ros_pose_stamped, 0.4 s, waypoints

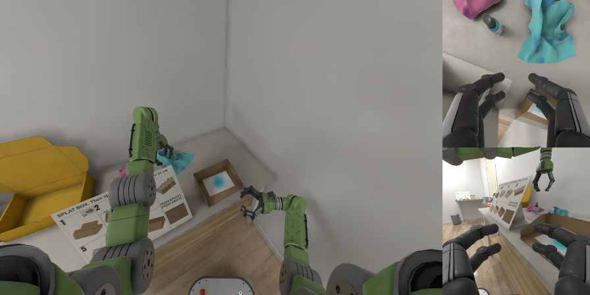R 435 -88 115, 4 100 0, 100 -4 0, 53, tips 18 -34 134, 18 34 134, -18 34 134, -18 -34 134. L 622 310 203, 1 0 -100, 82 -58 0, 39, tips 19 28 147, 18 -27 146, -18 -27 146, -18 27 146. Base. Camera 116 0 779, 72 1 -70, 1 -100 0
right_pose: {position: {x: 0.4351, y: -0.0879, z: 0.1145}, orientation: {x: -0.510, y: -0.491, z: -0.511, w: 0.488}}
right_gripper: {position: 0.0528}
right_thumb: {thumb_x: 0.0184, thumb_y: -0.0344, thumb_z: 0.1339}
right_index: {index_x: 0.0184, index_y: 0.0343, index_z: 0.1337}
right_middle: {middle_x: -0.0184, middle_y: 0.0344, middle_z: 0.1338}
right_ring: {ring_x: -0.0184, ring_y: -0.0340, ring_z: 0.1336}
left_pose: {position: {x: 0.6224, y: 0.3096, z: 0.2028}, orientation: {x: 0.888, y: 0.461, z: 0.002, w: 0.001}}
left_gripper: {position: 0.0391}
left_thumb: {thumb_x: 0.0186, thumb_y: 0.0276, thumb_z: 0.1466}
left_index: {index_x: 0.0184, index_y: -0.0275, index_z: 0.1462}
left_middle: {middle_x: -0.0184, middle_y: -0.0274, middle_z: 0.1464}
left_ring: {ring_x: -0.0184, ring_y: 0.0272, ring_z: 0.1461}
base: {forward: 0.0000, left: 0.0000, turn_left: 0.000}

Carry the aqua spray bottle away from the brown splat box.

right_pose: {position: {x: 0.4353, y: -0.0869, z: 0.1145}, orientation: {x: -0.510, y: -0.490, z: -0.511, w: 0.488}}
right_gripper: {position: 0.0531}
right_thumb: {thumb_x: 0.0184, thumb_y: -0.0347, thumb_z: 0.1329}
right_index: {index_x: 0.0184, index_y: 0.0350, index_z: 0.1333}
right_middle: {middle_x: -0.0184, middle_y: 0.0344, middle_z: 0.1333}
right_ring: {ring_x: -0.0184, ring_y: -0.0348, ring_z: 0.1343}
left_pose: {position: {x: 0.6228, y: 0.3034, z: 0.2050}, orientation: {x: 0.888, y: 0.461, z: -0.001, w: 0.002}}
left_gripper: {position: 0.0389}
left_thumb: {thumb_x: 0.0185, thumb_y: 0.0275, thumb_z: 0.1465}
left_index: {index_x: 0.0184, index_y: -0.0281, index_z: 0.1461}
left_middle: {middle_x: -0.0184, middle_y: -0.0271, middle_z: 0.1462}
left_ring: {ring_x: -0.0184, ring_y: 0.0270, ring_z: 0.1459}
base: {forward: -0.0005, left: 0.0005, turn_left: 0.000}
